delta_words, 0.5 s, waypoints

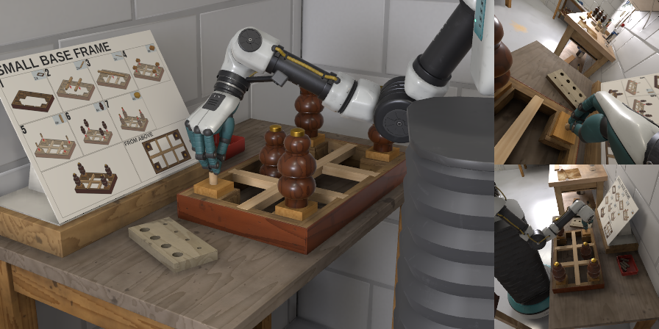R -65 465 1285, -2 100 1, -65 0 -76, 0, tips 16 44 123, 24 51 125, 7 47 123, -10 43 56, -22 41 51. Base. Camera 566, 0 34 94, 100 1 0

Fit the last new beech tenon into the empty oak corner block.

R left 4 up 27 tipright 1 open 31t499474501i501523501m499527502r500497509l501498505 B501499500
